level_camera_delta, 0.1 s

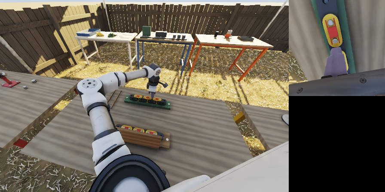R 64 523 526, 1 100 1, -21 1 -98, 0. Base. Camera 618, 0 71 71, 100 0 0

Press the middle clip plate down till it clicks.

R464507508500500500500 B500500500
